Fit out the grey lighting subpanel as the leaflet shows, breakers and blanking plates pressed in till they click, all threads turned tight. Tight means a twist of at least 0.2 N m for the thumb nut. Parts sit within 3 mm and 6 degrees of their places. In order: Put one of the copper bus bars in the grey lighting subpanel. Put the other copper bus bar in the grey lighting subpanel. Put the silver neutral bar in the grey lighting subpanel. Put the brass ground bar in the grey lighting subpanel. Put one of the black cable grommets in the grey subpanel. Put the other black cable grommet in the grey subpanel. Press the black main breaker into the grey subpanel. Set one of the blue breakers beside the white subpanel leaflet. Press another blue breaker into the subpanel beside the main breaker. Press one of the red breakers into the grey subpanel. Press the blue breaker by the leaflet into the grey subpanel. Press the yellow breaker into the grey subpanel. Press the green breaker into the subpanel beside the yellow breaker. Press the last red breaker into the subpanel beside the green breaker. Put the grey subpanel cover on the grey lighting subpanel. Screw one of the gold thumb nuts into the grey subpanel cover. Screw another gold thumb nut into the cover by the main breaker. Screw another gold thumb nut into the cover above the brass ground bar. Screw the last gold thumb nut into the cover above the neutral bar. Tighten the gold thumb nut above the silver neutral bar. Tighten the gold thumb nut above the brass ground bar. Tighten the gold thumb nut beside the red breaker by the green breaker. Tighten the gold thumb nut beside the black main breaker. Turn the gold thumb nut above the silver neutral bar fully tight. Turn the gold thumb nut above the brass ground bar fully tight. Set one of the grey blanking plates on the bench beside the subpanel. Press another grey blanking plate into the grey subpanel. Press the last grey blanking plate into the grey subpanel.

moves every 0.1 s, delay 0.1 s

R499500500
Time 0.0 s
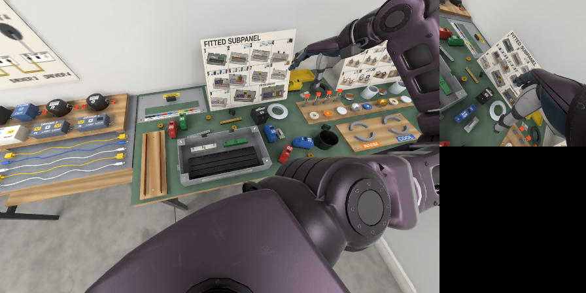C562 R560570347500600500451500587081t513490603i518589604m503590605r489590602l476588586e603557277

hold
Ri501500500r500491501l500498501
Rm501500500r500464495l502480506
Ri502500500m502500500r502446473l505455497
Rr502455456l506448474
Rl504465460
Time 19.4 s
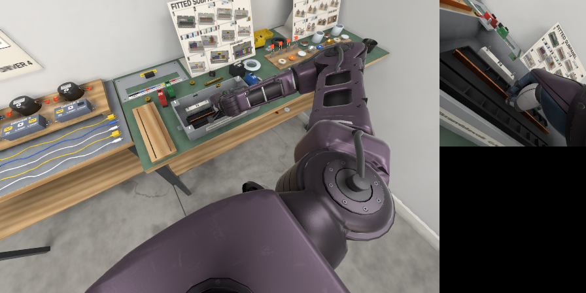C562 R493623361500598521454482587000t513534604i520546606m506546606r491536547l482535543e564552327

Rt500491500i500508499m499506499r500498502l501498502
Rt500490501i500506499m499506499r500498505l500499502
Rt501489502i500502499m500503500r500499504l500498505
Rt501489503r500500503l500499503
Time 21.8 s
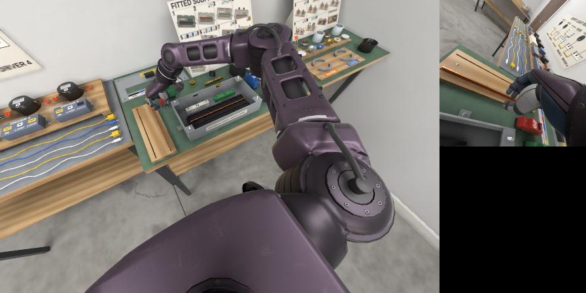C562 R437605349498600500406498466014t513526605i520552605m505552605r491534555l482533550e515550334

R483526494500488498500
R495527498e485515494
R499519499501499500500e493509497
R500510499e498504499
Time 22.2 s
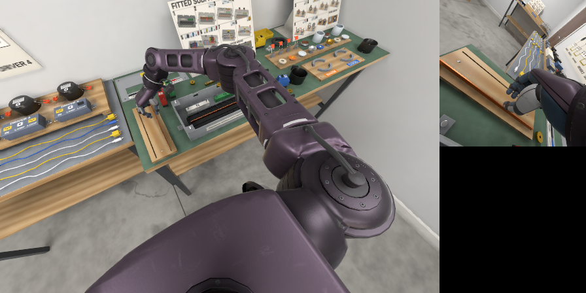C562 R431614348500600499412500452014t513526605i520552605m505552605r491534555l482533550e507556331

hold
hold
hold
hold
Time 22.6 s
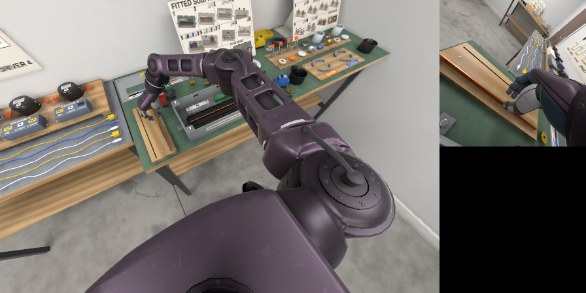C562 R431616348500600500412500452014t513526605i520552605m505552605r491534555l482533550e506557331

R500509499
R500518499
R500520499
R500515499
R500508498
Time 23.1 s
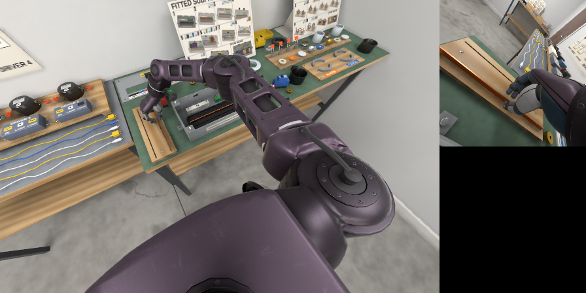C562 R431622348500600500412500452014t513526605i520552605m505552605r491534555l482533550e505561330

hold
hold
R500500499t500505500i500496500m500495500
hold
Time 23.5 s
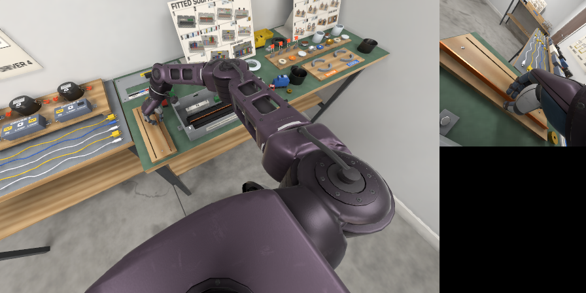C562 R431624348500600500412500452012t513527605i520552605m505552605r491534555l482533550e505562330

Rt499505500i500495500m500495500
Rt499505500i500495500m500495500
Rt500505500i500495500m500495500
Rt500505500i500495500m500497500
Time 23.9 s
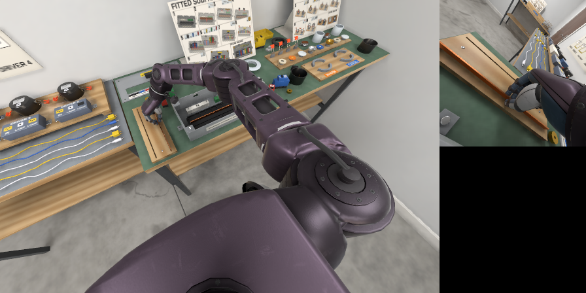C562 R431624348500600500412500452001t512532605i520546606m505546606r491534555l482533550e505562330

Rt501508497i499496499m500496498
Rt503525487i497489494m499488492r500500498l501500498
Rt506538474i495481489m498481487
Rt507540471i494479488m498480486r500500498
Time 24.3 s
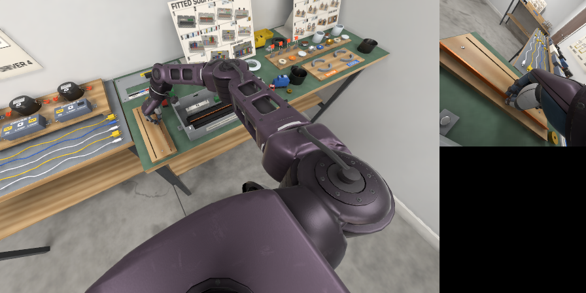C562 R431624348500600500412500452000t512535604i520545605m505545605r491534554l482533549e505562330

Ri494478488m499479486r500500498l501500498
Rm498479486r500500498
R500497499r500500498l500500498
R500488499r500500498l500500498
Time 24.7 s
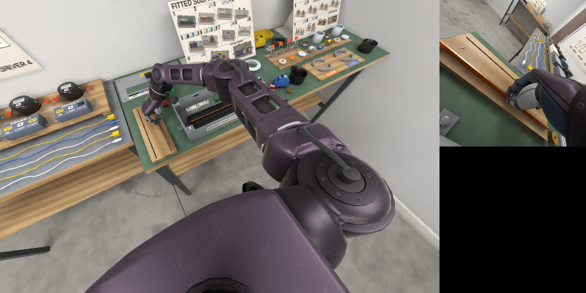C562 R431624348500600500412500452000t513536604i520545605m505545605r491534552l483533547e505562330

R500475499
R502459499500501500500t507537473i494478487r500500498l500500498e510474507
R506451500500504500500e515468509
R521455503500513499500e535464511
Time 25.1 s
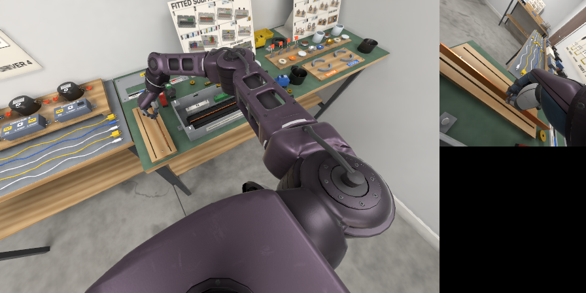C562 R432610348500600500411500454000t513536604i520545605m505545605r492534549l482533545e509553332

R537466506500523499500r500501498l500501499
R548481508499530499500
R551491509499532499500
R551497509499534498500e554473495
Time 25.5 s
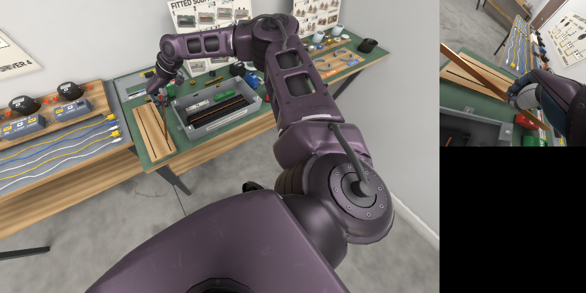C562 R449601351501600500401501489000t513536604i520545605m505545605r492535548l482534544e532541335

R551498508499533498500r500501499l500501499e548471491
R551498507498533499500e546480489
R552498508498533499500e548497488
R551499509498534499500e549507486
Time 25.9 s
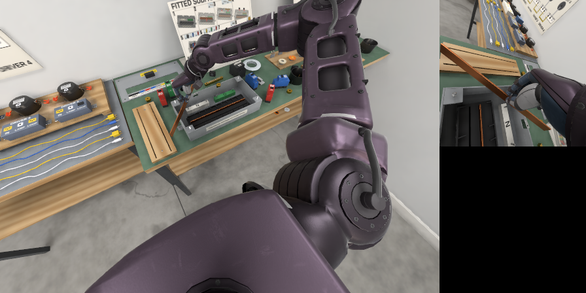C562 R470600355502600497406503534000t513536604i520545605m505545605r492536547l481535543e551533330

R551499510498534499500
R551499509498534499500
R551500509498533499500
R546510508499530499500
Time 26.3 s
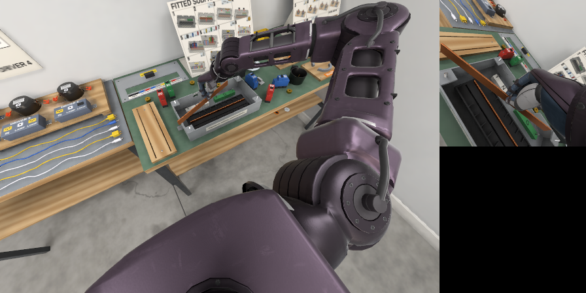C562 R491600359500600494432505573000t513536604i520545605m505545605r492536547l481535543e568537323

R540521507499526499500
R525532504499516499500
R510536502499507499500
R500531500
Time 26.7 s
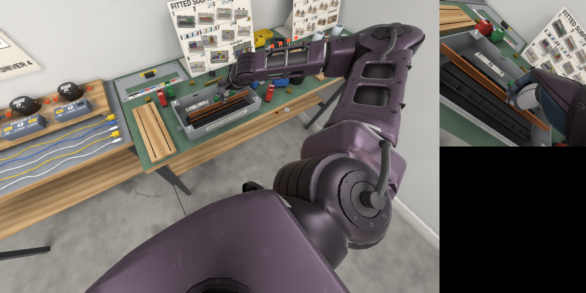C562 R502612361499600493452506587000t513536604i520545605m505545605r492536547l481535543e573543321

R499521499
R499509498
R500503499
hold
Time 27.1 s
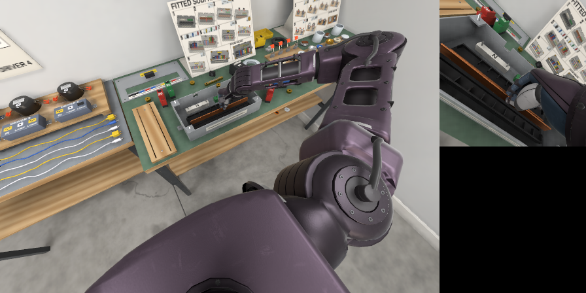C562 R502618361500600492452507587000t513536604i520545605m505545605r492536547l481535543e571545322

Rt506537474
hold
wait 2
R500503497499499500500
R501508496498499499500
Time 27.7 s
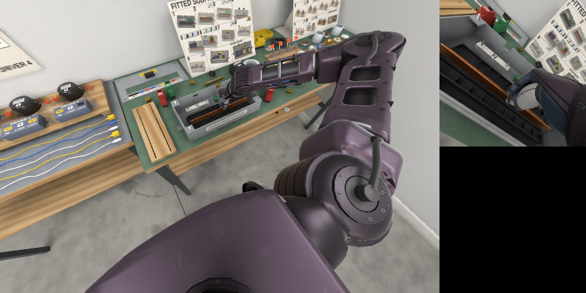C562 R502618361500600492452507587000t513536604i520545605m505545605r492536547l481535543e571545322

R501509496498499499500
R500506498
R499503500
R498501501501500501500
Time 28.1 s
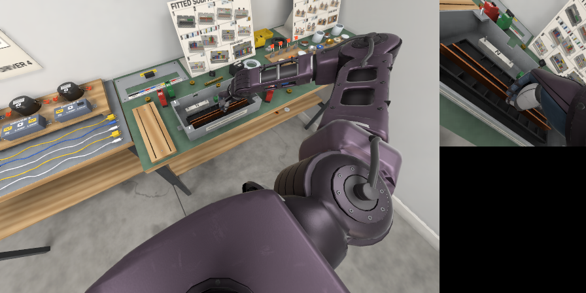C562 R502621360501600490451509587000t513536604i520545605m505545605r492536547l481535543e571546322

R499500500503500502500
R500500499506500503500
R501500497506500503500
R501500497506500504500
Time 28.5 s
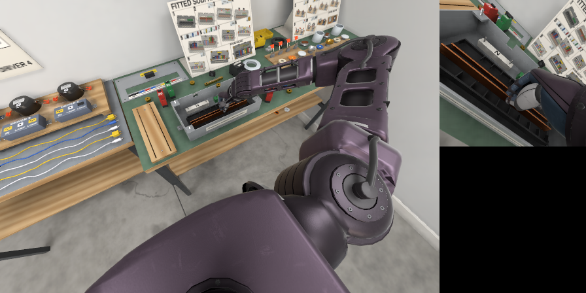C562 R502622360498600495451503587000t513536604i520545605m505545605r492536547l481535543e572547321

R501502496507500504500
R501502496508500504500
R500501496505500503500
hold
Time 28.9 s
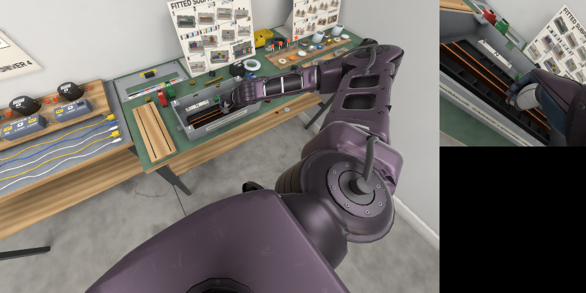C562 R502622360493600505451492587000t513536604i520545605m505545605r492536547l481535543e575550319

hold
R500501499
R500502499
hold
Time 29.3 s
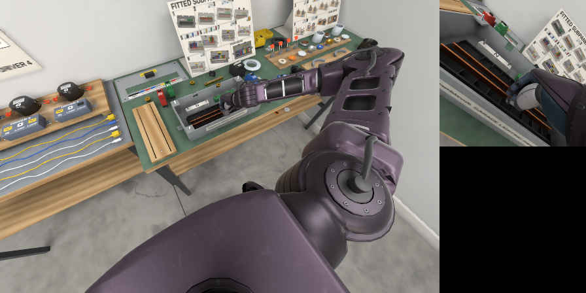C562 R503623360492600505451491587000t513536604i520545605m505545605r492536547l481535543e575550319

hold
R499501499t503529483i496482491m499484490
Rt501511496i499494498m500494497
Rt500499500i500501500m500501500
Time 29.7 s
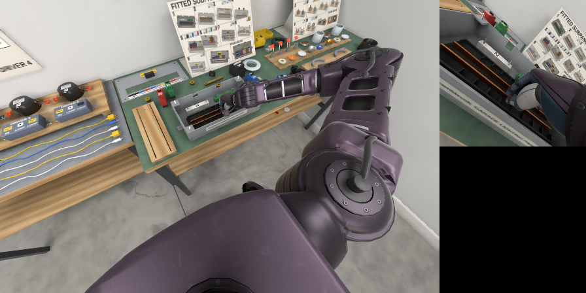C562 R502623360492600505451491587000t512536604i519545605m505545605r492536547l481535543e575551319

R500501499t501497500i501503500m500503500
Rt500495500i500505500m500505500
Rt500486500i501511499m500512499r500500503l501498502
Rt500484501i500510500m500514500r500499503l500499502
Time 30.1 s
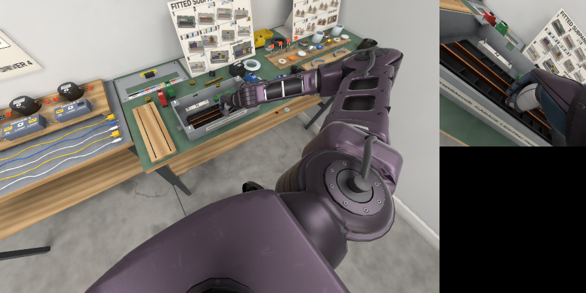C562 R502623360492600505451491587003t513533603i520549606m505547605r492536547l481535543e575551319

Rt500484501i500506500m500515501r500498506l500498505
Rt500486501i499501500m500514502r500500504l500499503
Rt500485501m500513503r500500503
Rt500485501m500513503r500500502l501500501
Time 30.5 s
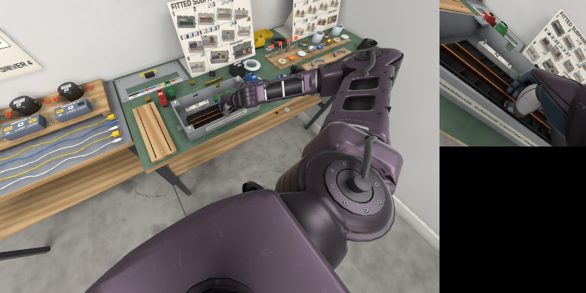C562 R502623360492599506451491587016t513527603i520556605m505554602r492534553l482533547e575550319

Rt500484502m500513504r500500502l501500501
R500502499t500484502m500514504
R500492499t500483503m501514505r500500501l500500501
R498481500t500483503m501515505l500500502
R486470507498499498500t499484502r500499501
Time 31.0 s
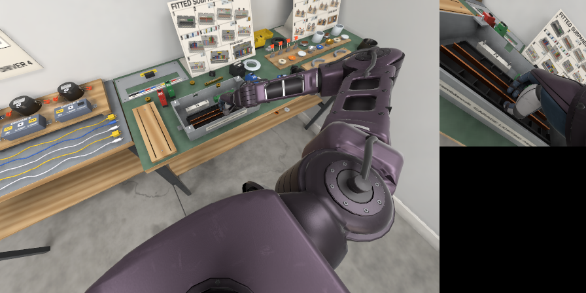C562 R503620360492600505451491587028t513519604i520556605m505562606r492534555l482533548e576549318

R472467517496497497500t499501501m500497500
R457475527494496495500t500510500m500490498e455478527
R448486534493496494500t500512499m500489498
R443492537493496493500t500509499m500493498
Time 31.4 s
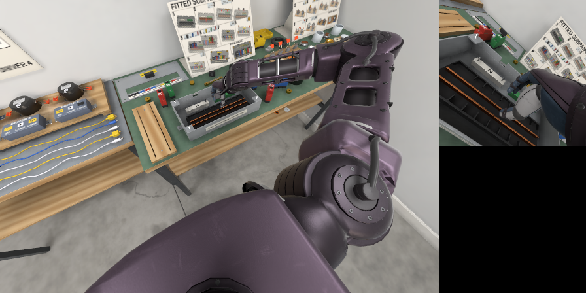C562 R490610367496600499447499585031t512516605i520556605m506562606r492534556l482533550e560541328

R443494536494495493500
R444495535494495493500
R447499532494496493500m500499500
R461513523496497495500
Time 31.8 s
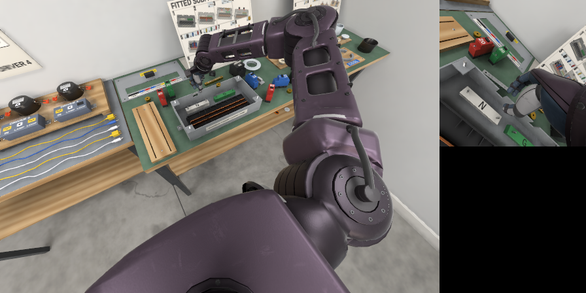C562 R469607382507599489442513581023t512522604i520556605m506557605r492534556l482533550e531542335

R477528512498498498500
R493530505
R500523501
R501512499
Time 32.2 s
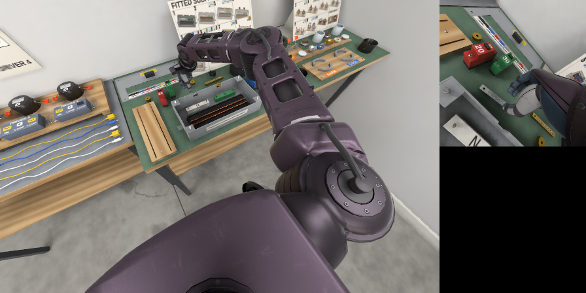C562 R460616387510598485441518579022t512522604i520556605m506557605r492534556l482533550e520550334

hold
hold
hold
hold
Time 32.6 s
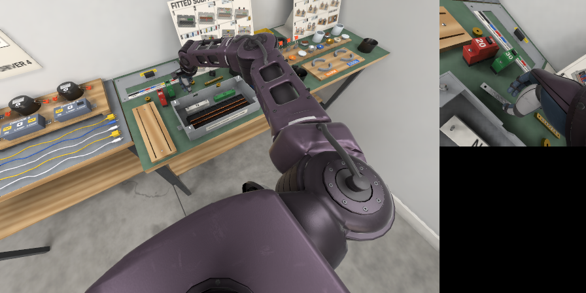C562 R461619387510599486441517579022t512522604i520556605m506557605r492534556l482533550e520551334

hold
R501509499
R501518499e494508499
R500520498e493510499
R499515498
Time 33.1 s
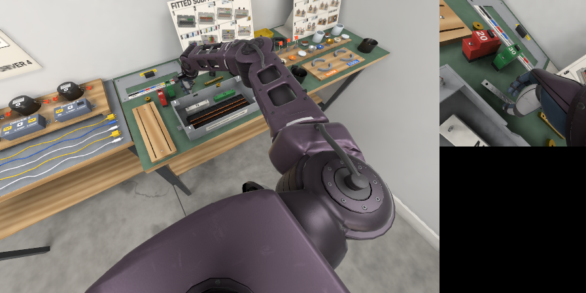C562 R461624387510598486441517579022t512522604i520556605m506557605r492534556l482533550e518554334

R500508498
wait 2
R500500499
Rt500505500i500496500m500495500
hold
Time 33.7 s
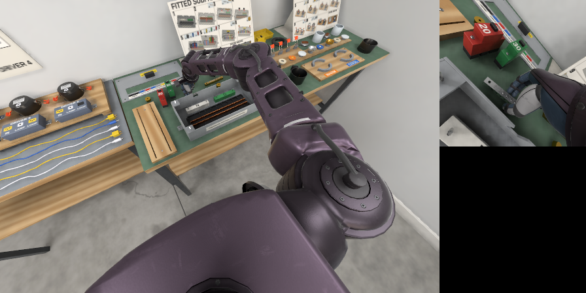C562 R461627387510599486441517579022t512522604i520556605m506557605r492534556l482533550e518555334

Ri500496500m500495500
Rt500504500i500496500m500495500
Rt500504500i500496500m500495500
Rt500504500i500496500m500495500
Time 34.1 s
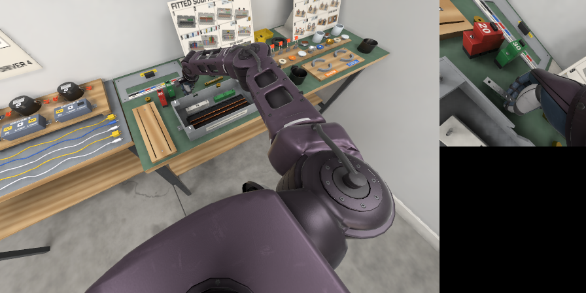C562 R461627387510599486441517579011t513527605i520551605m506551605r492534556l482533550e518556334

Rt500501500i500499500m500499500
Rt501506498i500499499m499498498r500500499
Rt501511496i499497498m499496497r500500498l500500498
Rt501512496m499495498r500500497l501500498
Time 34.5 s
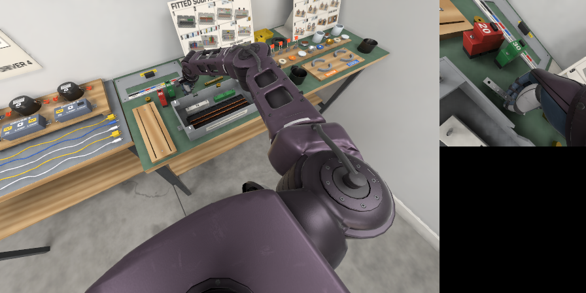C562 R461627387510599486441517579010t513528605i520550605m505550605r492534555l482533550e518556334

Ri499495499
Rm500494498r500500498l501500498
R500497499t501509497r500500498
R500488499r500500498l500500498
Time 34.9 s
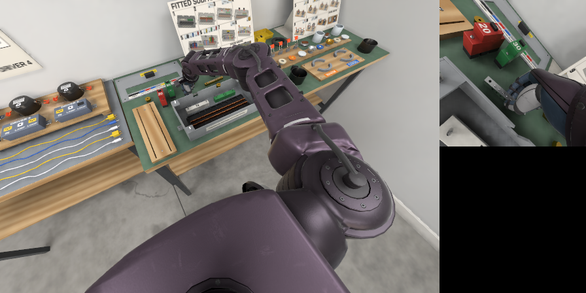C562 R461627387510599486441517579008t513529604i520550605m505549606r492534552l483533547e518555334

R500475498
R501458496t500509497r500500498l500500498
R505450492502502501500
R515460481505505502500e537464501
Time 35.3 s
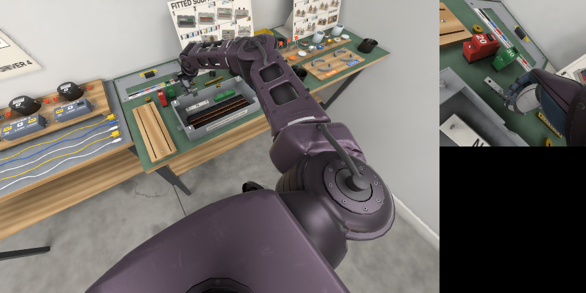C562 R461615387510599486441517579008t513529604i520550605m505549605r492533550l482533545e524546335

R525477467508508505500r500501498l500501498e549467498
R529497461508508506500
R526512464507507506500
R517521475505505504500
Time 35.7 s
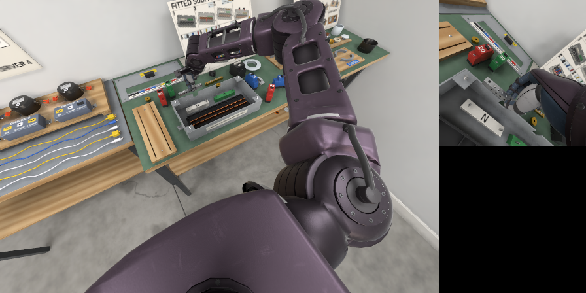C562 R470608375502600497449504586008t513529604i520550605m505549605r492534548l482534543e542538334

R506520488r499501499l500501500
R500514496
R499506499
hold
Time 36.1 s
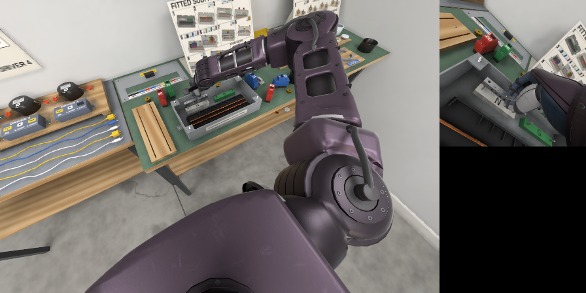C562 R473615371500600500452500587008t513529604i520550605m505549605r491535548l482535543e544542333

hold
hold
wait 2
R500501498501499501500
R501503498502498502500
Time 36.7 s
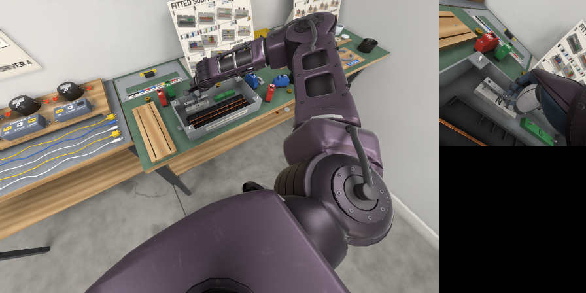C562 R473615371500600500451500587008t513529604i520550605m505549605r491535547l482535543e544542333

R501506498
R500506499
R499505499
hold
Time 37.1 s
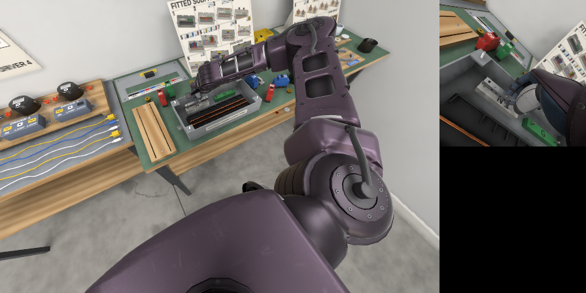C562 R473618371498600501450498587008t513529604i520550605m505549605r491535547l482535543e545544333

hold
hold
R500502499
R500506499
R500507498
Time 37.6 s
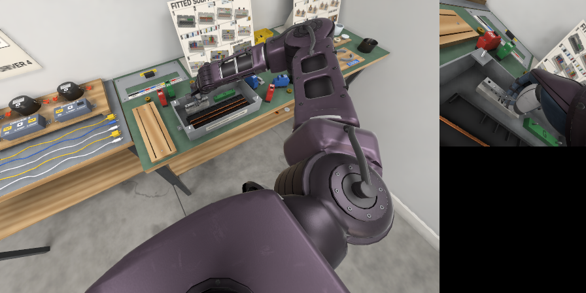C562 R474619371498600501450498587008t513529604i520550605m505549605r491535547l482535543e545545333

R500505498
hold
hold
hold
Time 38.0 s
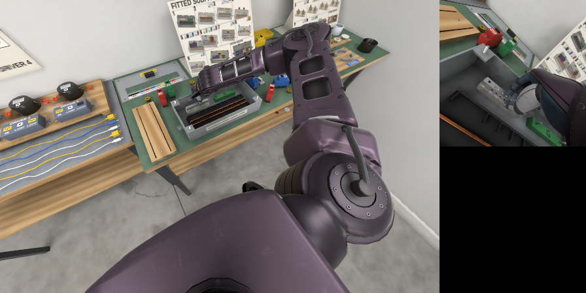C562 R473621371498600501450498587009t512528604i520550605m505549606r491535547l482535543e544546333

R499500499t500505499i500498499m500497499
Rt500499500i500499500m500499500
Rt500498500i500502500m500502500
Rt500496500i500505500m500505500
Rt500494500i500507500m500508500r500500501l500500501
Rl500499503
Rt500497500i500503500m500503500r500499505
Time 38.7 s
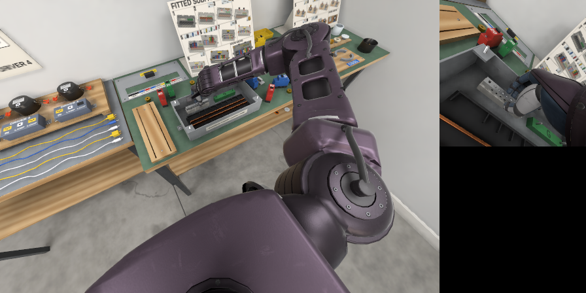C562 R473621371498600501450498587021t512523604i520556605m505556606r491535548l482535544e544546333

Rr500499504l500499505
hold
Rr500500502l501499503
R500493499r500500502
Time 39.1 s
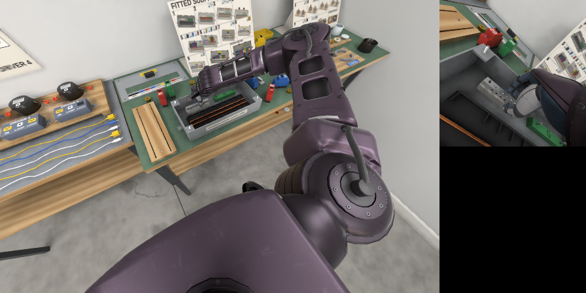C562 R473621371498600501450498587023t512522604i520557605m505557606r491534552l482533549e544546333

R500482499e503487499
R493470504r500500502e496480500
R482463513500499499500
R474470519499498498500
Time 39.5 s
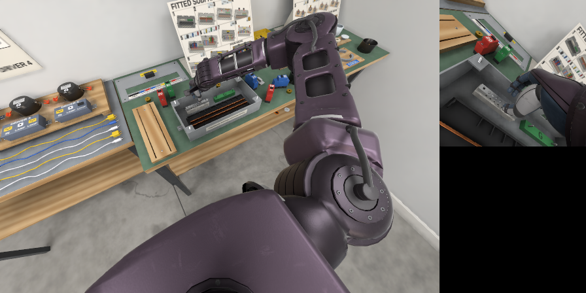C562 R471611373498600501450498586023t512522604i520557605m505557606r491534555l482533550e542540334

R474489520499498499500r500500501
R481502514
R491504506500499500500
hold
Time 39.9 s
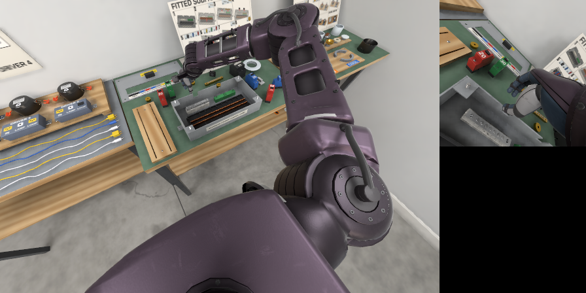C562 R463609379499600500448500585023t512522604i520557605m505557606r492534555l482533550e534540334

hold
hold
B500499500
B503492500
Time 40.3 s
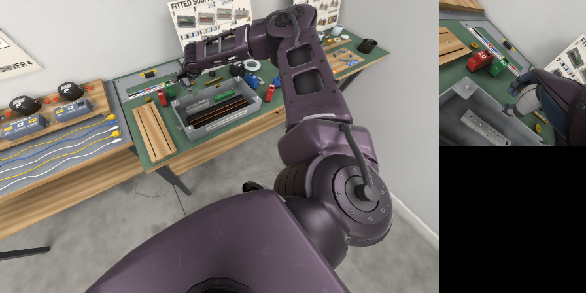C562 R463609379499600500447500585023t512522604i520557605m505557606r492534555l482533550e534540335

B508480500
B514466499
B518455499
B521449499
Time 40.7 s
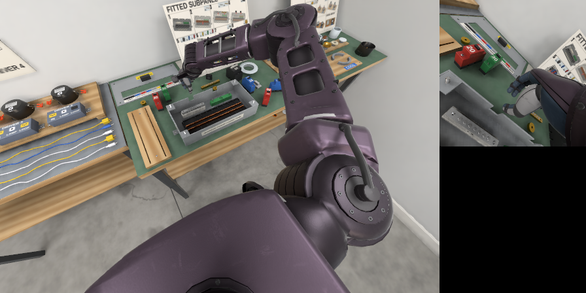C562 R464609380500600500448499585023t512522604i520557605m505557606r492534555l482533550e534540335

B522447499
B520450498
B516459499
B512471499
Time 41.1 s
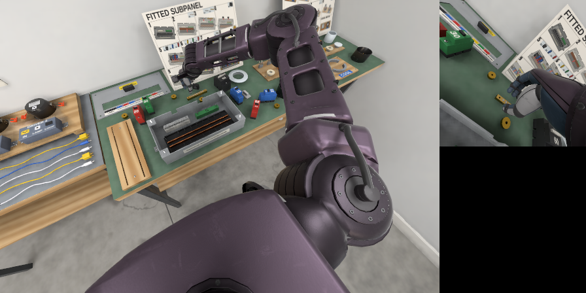C562 R463609379499600500448500585023t512522604i520557605m505557606r492534555l482533550e533540333

B507485500
hold
hold
hold
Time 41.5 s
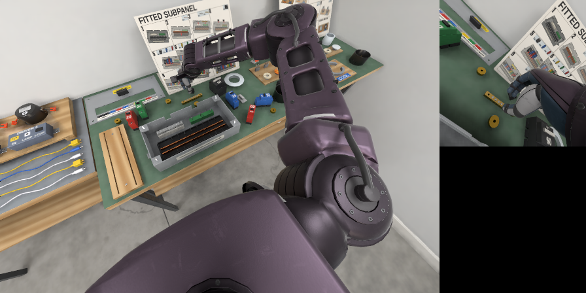C562 R463609379500600500447500585023t512522604i520557605m505557606r492534555l482533550e534540334

hold
hold
hold
hold
